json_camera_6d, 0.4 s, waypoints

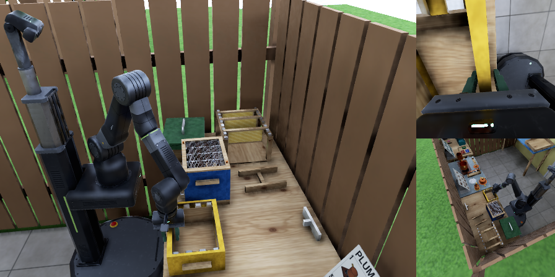R -140 373 1129, 3 86 51, -99 7 -7, 36. Base. Camera 948, -3 -85 -52
{"arm": {"position": [-0.140, 0.373, 1.129], "rotation": [0.100, 0.510, -0.855, -0.995, 0.075, -0.072], "gripper": 0.036}, "base": [0.000, 0.000, 0.000]}

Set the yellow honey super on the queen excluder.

{"arm": {"position": [-0.140, 0.372, 1.129], "rotation": [0.106, 0.516, -0.850, -0.994, 0.078, -0.076], "gripper": 0.000}, "base": [0.000, 0.000, 0.000]}
